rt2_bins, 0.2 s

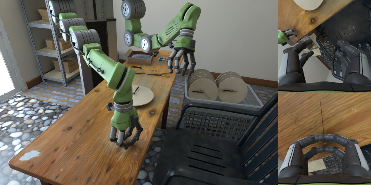R 731 -117 7, 8 3 -100, -37 93 0, 0, tips 19 -6 130, 18 5 130, -18 6 130, -18 -6 130. L 589 198 171, 35 -30 -89, -11 92 -36, 66, tips 18 41 147, 18 -41 147, -18 -40 147, -18 41 147. Camera 1157 -289 489, -77 39 -51, 44 90 2

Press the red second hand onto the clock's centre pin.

0 125 127 135 128 128 128 255 128 128 128 128 128 128 128 128 128 128 128 128 128 128 128 128 128 128 122 128 128 128 128 128 128 128 128 128 128 128 128
